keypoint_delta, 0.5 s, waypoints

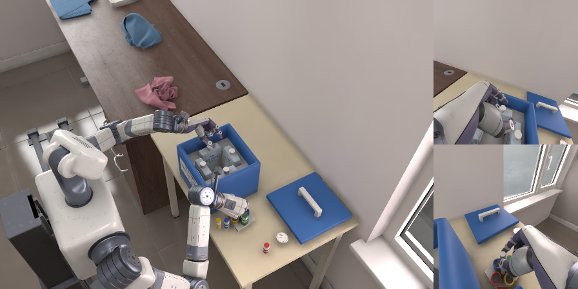R 83 1426 894, 24 82 51, 90 0 -43, 2, tips 15 33 124, 16 57 126, 7 44 67, -10 41 58, -21 40 53. L -12 1267 1072, 66 65 -39, -51 0 -86, 20, tips 15 -22 124, 15 -71 125, 6 -43 74, -10 -41 66, -21 -39 59. Base. Camera 1557, -1 77 64, 100 1 0

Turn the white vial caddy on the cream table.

R529490487469499505464499518t501511496i502488496m500501496r500502497l500502497 L500500500502500504498500497t501500500i500500500m500500500r500500499l500499499 B500500500
